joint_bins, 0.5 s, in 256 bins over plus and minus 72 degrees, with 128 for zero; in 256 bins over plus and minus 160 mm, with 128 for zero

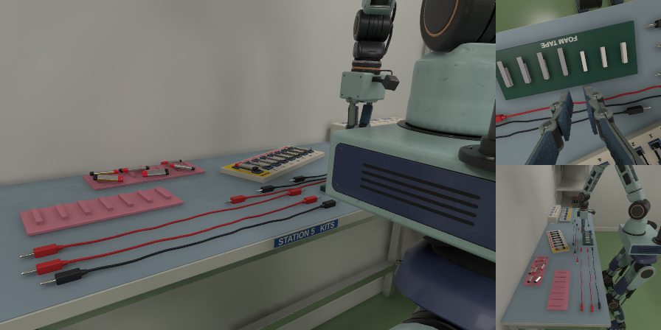R joints 33 29 -3 122 4 29 -43, 359 -234 83, 1 1 -100, -5 100 1, 20. Torso joints 399. Base. Camera -188 500 284, 77 -58 -27, -60 -80 4

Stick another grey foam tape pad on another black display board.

136 127 127 137 129 120 122 37 128 128 128 128
